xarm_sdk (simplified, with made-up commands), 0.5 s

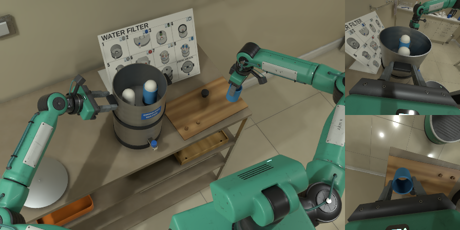R 656 -355 123, 0 0 -100, -56 83 0, 52. L 645 175 275, 15 -87 -47, -99 -17 0, 50. Base. Camera -99 349 1374, 48 -27 -84, -36 -93 10
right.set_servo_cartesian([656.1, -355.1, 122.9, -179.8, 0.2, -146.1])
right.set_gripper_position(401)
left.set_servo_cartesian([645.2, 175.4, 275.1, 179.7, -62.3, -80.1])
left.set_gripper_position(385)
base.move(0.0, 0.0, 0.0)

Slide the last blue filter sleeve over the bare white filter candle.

right.set_servo_cartesian([656.0, -263.9, 213.3, -179.6, 0.1, -134.9])
right.set_gripper_position(326)
left.set_servo_cartesian([645.2, 175.2, 275.1, 179.5, -62.3, -80.0])
left.set_gripper_position(307)
